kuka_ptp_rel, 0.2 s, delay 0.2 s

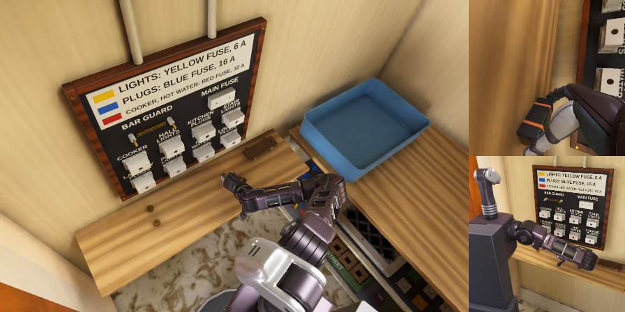R joints 4 67 -44 118 -11 -64 38, 407 -372 831, 19 -68 -71, 96 28 -1, 81, tips 13 -11 103, 20 89 104, 5 89 105, -8 34 55, -18 33 50. Torso joints 700. Base. Camera 95 136 1906, 31 -46 -83, -76 -65 8

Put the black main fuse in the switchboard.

GRIP(64.9)
